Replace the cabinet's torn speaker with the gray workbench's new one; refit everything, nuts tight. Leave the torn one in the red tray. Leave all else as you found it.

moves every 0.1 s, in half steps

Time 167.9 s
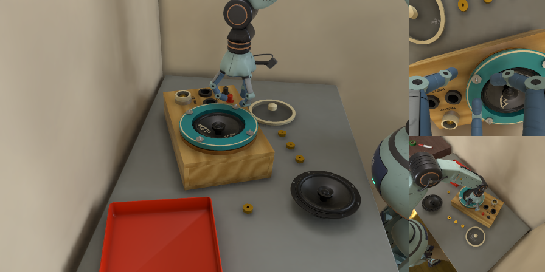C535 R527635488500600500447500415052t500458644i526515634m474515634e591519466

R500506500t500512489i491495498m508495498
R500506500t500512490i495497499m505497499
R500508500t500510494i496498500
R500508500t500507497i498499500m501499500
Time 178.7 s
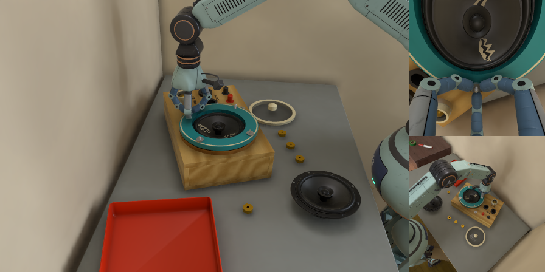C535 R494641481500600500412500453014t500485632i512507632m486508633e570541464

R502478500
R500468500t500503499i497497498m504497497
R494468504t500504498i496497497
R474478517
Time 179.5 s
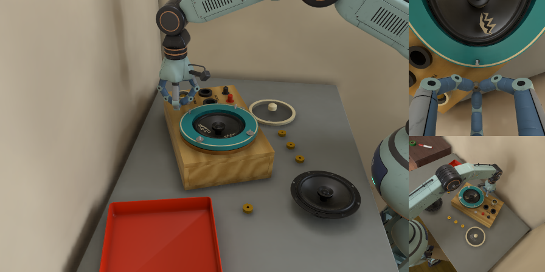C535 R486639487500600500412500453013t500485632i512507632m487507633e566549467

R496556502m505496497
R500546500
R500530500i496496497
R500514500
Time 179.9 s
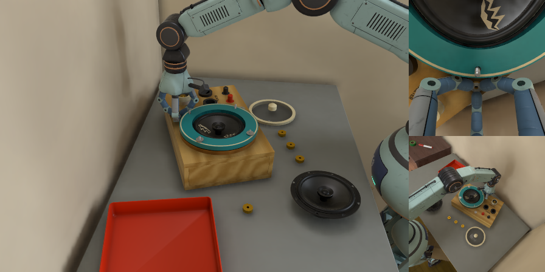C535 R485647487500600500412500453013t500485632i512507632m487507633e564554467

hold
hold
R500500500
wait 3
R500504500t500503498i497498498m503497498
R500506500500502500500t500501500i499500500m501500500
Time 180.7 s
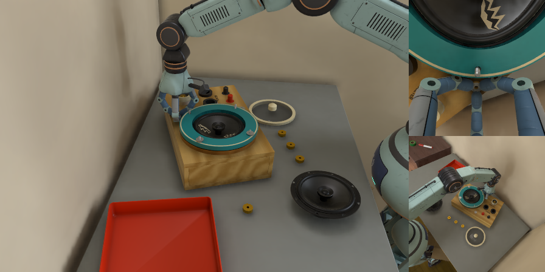C535 R485647487500600500412500453013t500485632i512506632m487507633e564554467

Rt500498500i502501500m498501500
R500502500t500496500i504502500m496502500
R500490500t500493500i506504500m494503500
R500470500m494503500
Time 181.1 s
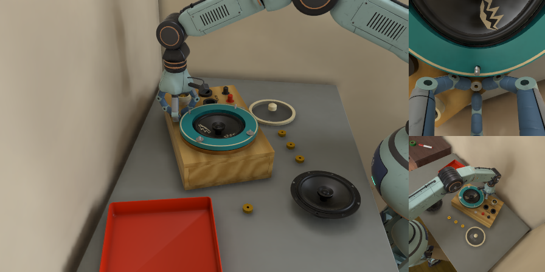C535 R485646487500600500411500454023t500480632i517509632m483510632e564553467

R502448496500506500500m497502500
R504434492500512500500t500499501i502501501
R509444478500516500500
R519464457500518500500
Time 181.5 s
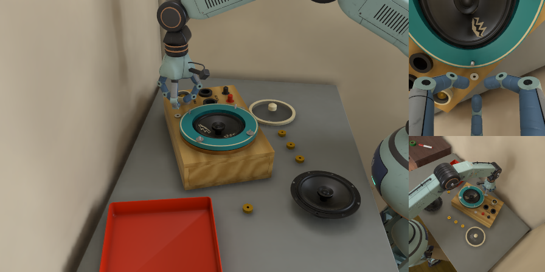C535 R487634483500600500407500463028t500478633i519510633m481511632e567546466

R526476433500524500500
R536486417500530498500
R542494407498532498500
R542500405498532500500
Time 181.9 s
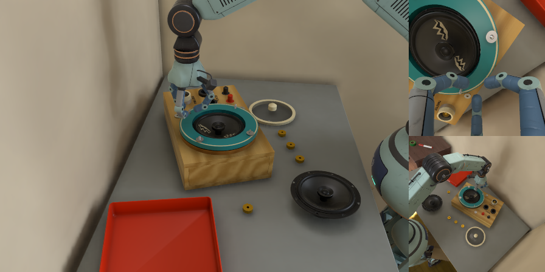C535 R495631465500600500401500485028t500478633i519510633m481511632e573535457

R538508411500532500500
R532512425500526500500
R523512443498518500500
R515508468498512498500
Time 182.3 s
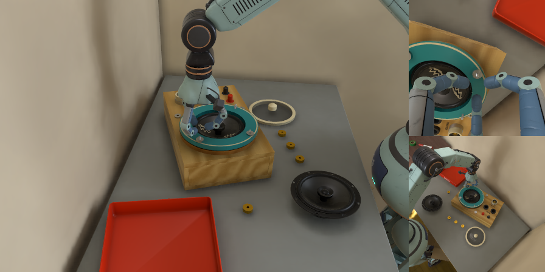C535 R501633450499600500400499502028t500478633i519510633m481511632e577529450

R508506486
hold
R500500498500500500500
R500500500
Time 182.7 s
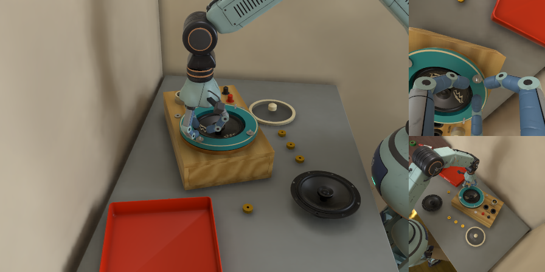C535 R502634449500600500400500504028t500478633i519510633m481511632e577529449

hold
R498502500t500501500m501500500
R498514500
R500528500
R502530500
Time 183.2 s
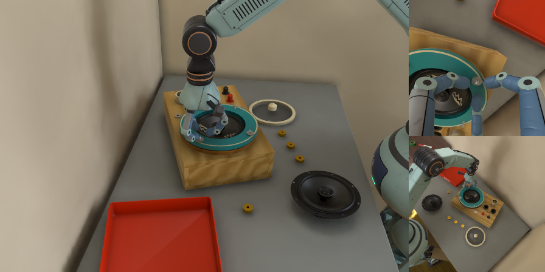C535 R502637449500600500400500504027t500479633i519510633m482511632e576530449

R500524500
R500516500
R500510500
hold
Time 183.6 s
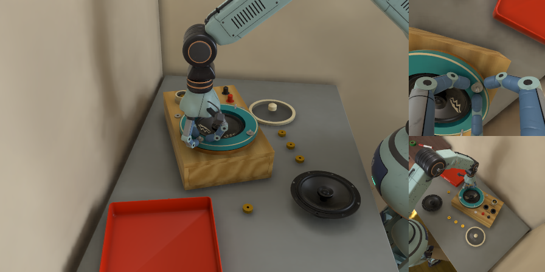C535 R502641449500600500400500504027t500479633i519510633m482511632e574532449

hold
R500502500t500505500i495498500m504497500
hold
Rt500504500i495498500m504497500
Rt500503500i495497500m504498500
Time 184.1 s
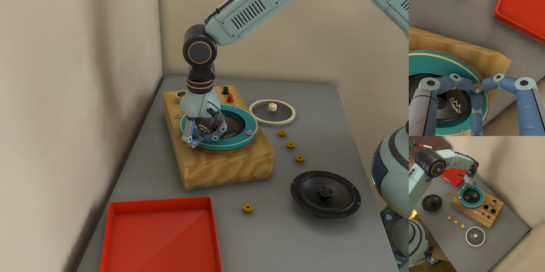C535 R502641449500600500400500504018t500484632i515509633m485508632e574532449

Rt500503500i498499500m504498500
Rt500504500i500500499m500501500
Rt500499500i498499499m501500500
R500504500t500501499i495497497m504498498
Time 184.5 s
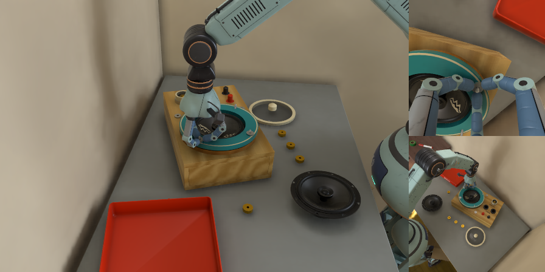C535 R502641449500600500400500504015t500486633i515509633m486508633e574532449

Rt500502498i493496496m505496497
Rm505497497
hold
hold
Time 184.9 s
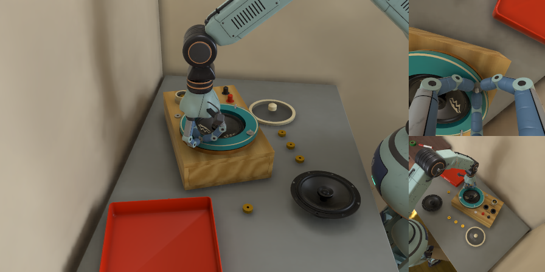C535 R502641449500600500400500504014t500486632i513508633m487507632e574532449

R500490500
R500478500
R500470498
R496468494t500503498m506497497
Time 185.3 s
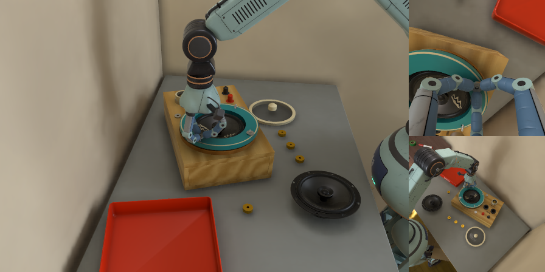C535 R502637449500600500400500504013t500486632i513507633m487507632e576530449

R483474476
R473490461i494497497m507496496
R475516463
R481536472
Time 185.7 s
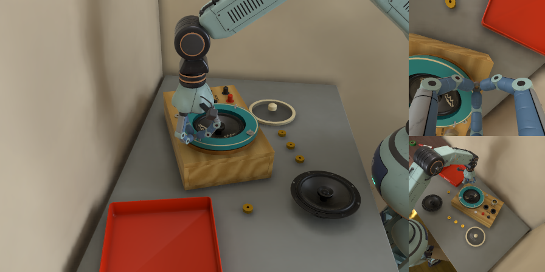C535 R497635442500600500400500504013t500486632i512507633m487507633e574533445

R490552488
R496556496
R500546500
R502528500
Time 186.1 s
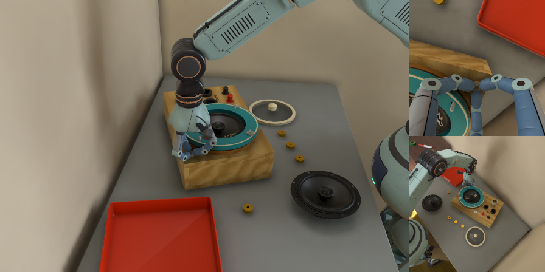C535 R496646440500600500400500504013t500486632i512507633m487507633e569539445

R502514500
hold
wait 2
R500500500
hold
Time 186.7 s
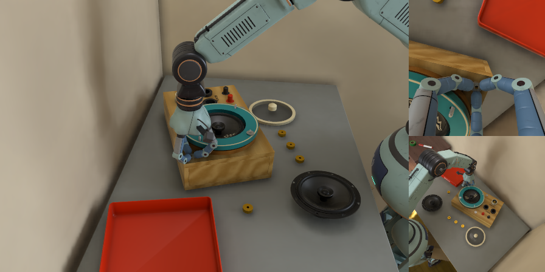C535 R496647440500600500400500504013t500485632i512507633m487507632e569539445

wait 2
R498504500t500503498i497498498m504498497
Rt500501500i499500500m501500500
R500506500500502500500t500498500i502501500m498501500
R500502500t500496500i503502500m496502500
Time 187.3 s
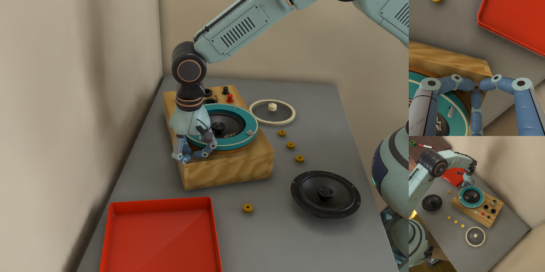C535 R496647440500600500400500504014t500485632i513507632m487507632e569539445

R500488500t500493500i507504500m494503500
R500470500m495503500
R504448500500504500500
R508434504500512500500
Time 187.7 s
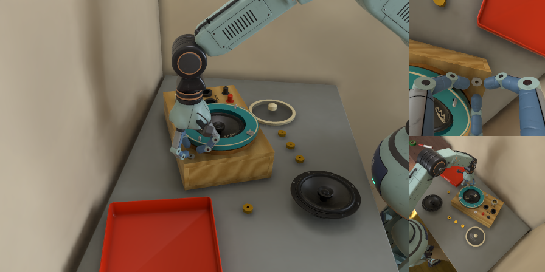C535 R496641440500600500400500506027t500478632i519511632m481510632e571536445

R522444509500516500500
R540464517500520500500
R565476526500526498500
R583484536500530498500
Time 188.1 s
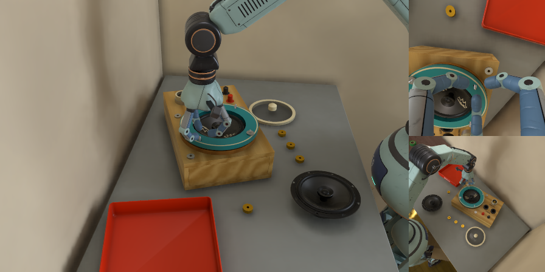C535 R505632444500600500402500522029t500478632i519511633m481511632e580526447

R593494540500532500500
R599500541500532500500
R589506538500530498500
R573512530500526498500
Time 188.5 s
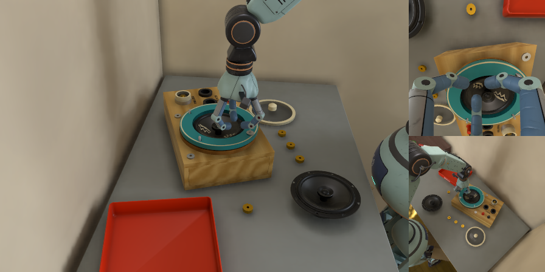C535 R526632453499600500410499544029t500478632i519511633m481511632e593515451

R553512523500520498500
R534510515500512498500
R516506508
hold
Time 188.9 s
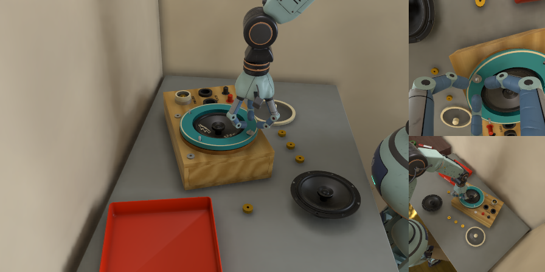C535 R534634456500600499415500553029t500478632i519511633m481511632e597512452

hold
R500514498t500501500i499500500m501500500
R500528500
R498530500
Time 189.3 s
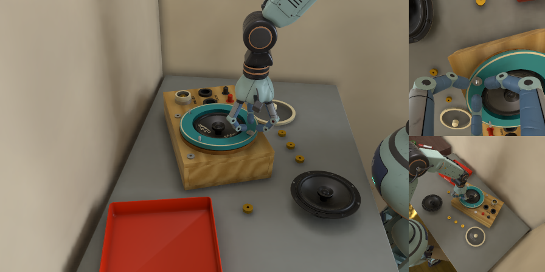C535 R534637456500600500415500553028t500478632i519511632m481511632e595514452

R500524500
R502516500
R500510500
hold
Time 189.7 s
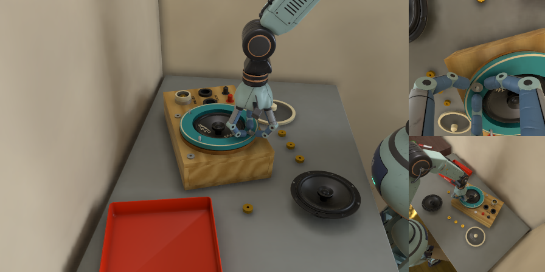C535 R534641456500600500415500553027t500479632i519511632m482511632e593515452

R500502500
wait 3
R500504500
R500506500
R500500500i500500501
hold
hold
Ri501500501
hold
hold
Rt500503500i498498500m503499500
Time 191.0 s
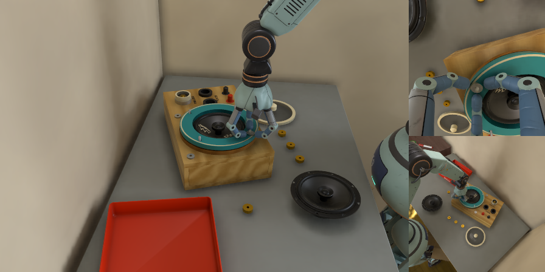C535 R534641456500600500415500553027t500479632i518511632m482511632e593515452

Rt500505500i496497500m504498500
hold
Rt500504500i496498500m504498500
Rt500503500i496498500m504498500
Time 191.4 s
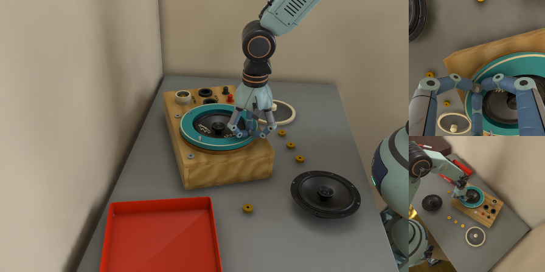C535 R534641456500600500415500553017t500484632i514508632m486509632e593516452

Rt500504500i496498500m504498500
Rt500499500i499500500m500499500
Rt500501499i497499498m503498498
Rt500502498i496498497m504497497
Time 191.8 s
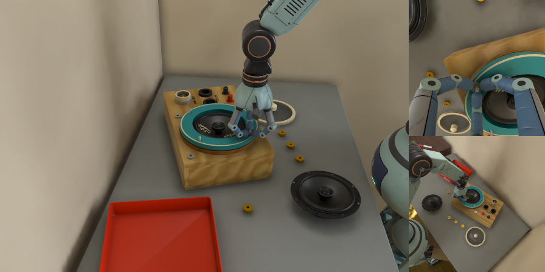C535 R534641456500600500415500553014t500485633i513507633m487508633e593515452

Rm504498497
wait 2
R500490500
R500478500
R502470498
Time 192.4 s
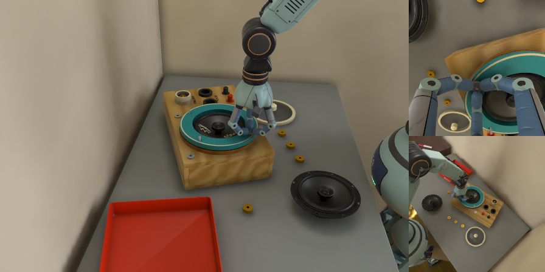C535 R534639456500600500415500553014t500485632i513507632m487507632e594514452

R508468496t500503498i495497497m505498497
R524476485i495497496m505497497
R539490475
R537512475
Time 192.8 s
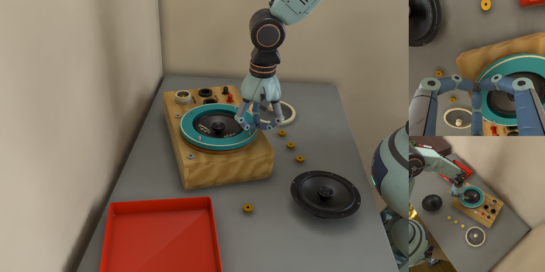C535 R539634453500600500415500553013t500485632i513507632m487507632e600511451

R528536483
R514552492
R504556498
R502546500
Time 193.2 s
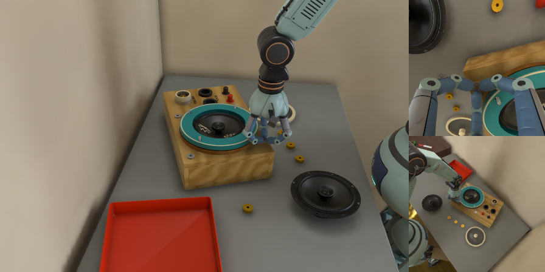C535 R542644451500600500415500553014t500485632i512507632m487507632e595513450

R502530500
hold
R500502500
hold
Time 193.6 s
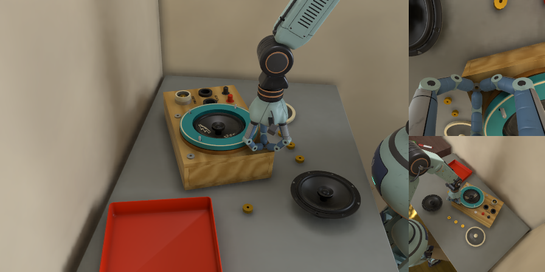C535 R543648451500600500415500553014t500485632i513507632m487507632e593515450

hold
R500500500
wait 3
R498502500t500502499i497498498m503498498
Rt500501500i499500500m501500500
Rt500498500i502501500m498501500
R500500500t500496500i504502500m496502500
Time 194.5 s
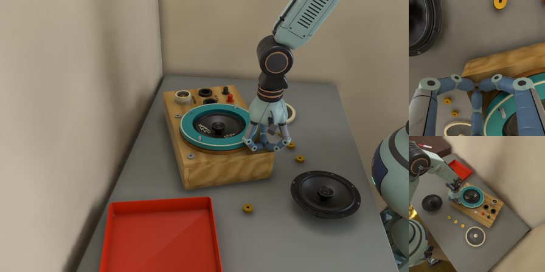C535 R543648451500600500415500553015t500484632i513507632m487508632e593515450

R500486500t500491500i508505500m492504500
R498466500t500485501i513508501m487508501
R496444502500496500500i511507501
R492432506500492500500
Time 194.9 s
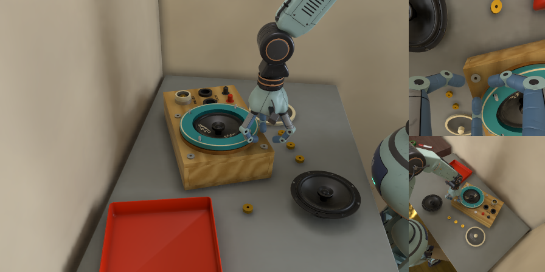C535 R542639451500600500414500551044t500469633i526515633m474515633e598512450

R476442517500490500500m497502500
R455462527500486500500
R429476544500482500500
R413484554502482500500
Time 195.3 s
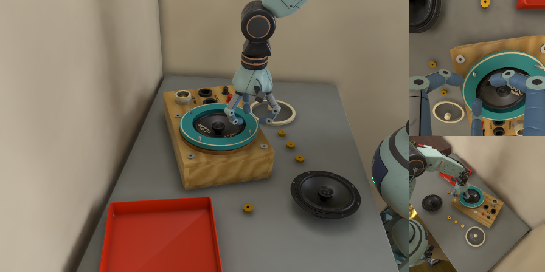C535 R530630458500600499409500541048t500468633i527516633m473516633e598512452

R415492554502482500500
R423500550500482500500
R443504537500486500500
R465504523500492502500
